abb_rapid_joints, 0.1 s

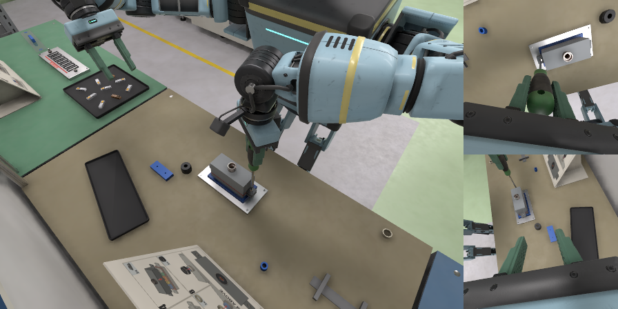R joints 107 59 -60 93 120 -88 -45, 503 -261 1167, 6 66 -75, 100 -9 1, 49. L joints 139 28 -108 109 112 -79 45, 429 94 1059, -1 0 -100, -52 -86 0, 33. Torso joints 449. Base. Camera 731 288 1504, -47 -41 -78, -65 76 -1
T_ROB_R: MoveAbsJ [107.2,59.0,-59.6,93.3,119.9,-88.1,-44.7], vmax, fine, tool0;
T_ROB_R: g_MoveTo 48.6;
T_ROB_L: MoveAbsJ [138.5,27.5,-107.5,109.2,111.6,-79.0,44.6], vmax, fine, tool0;
T_ROB_L: g_MoveTo 32.8;
Set_torso [448.7];
Set_base [0.0,0.0,0.0];

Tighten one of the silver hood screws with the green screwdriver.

T_ROB_R: MoveAbsJ [107.0,59.0,-59.7,93.3,119.9,-88.1,-44.8], vmax, fine, tool0;
T_ROB_L: MoveAbsJ [141.2,26.9,-110.9,109.1,113.7,-76.3,71.8], vmax, fine, tool0;
T_ROB_L: g_MoveTo 0.4;
Set_base [0.2,0.0,0.0];
